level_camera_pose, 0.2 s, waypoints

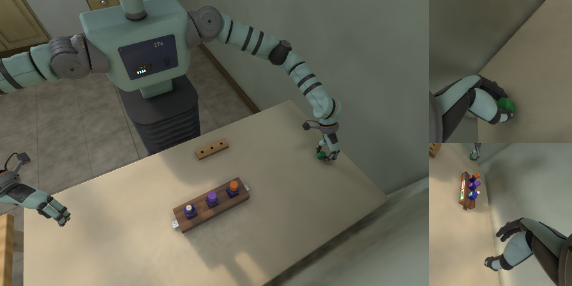R -387 517 118, 14 92 -36, 94 -24 -26, 45, tips 13 10 105, 21 67 105, 5 68 105. L 449 702 407, 0 100 0, -52 0 85, 22, tips 13 -19 105, 20 -53 105, 5 -54 105. Base. Camera 724, 1 83 55, 100 -1 0
R403629280514592464594476474045t500500500i500500500m500500500 L612675352500600500448500585022t500500500i500500500m500500500 B500500500

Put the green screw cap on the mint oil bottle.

Rt499500500i500500501 L612675352500600500448500585004t501485496i499509499m500503498
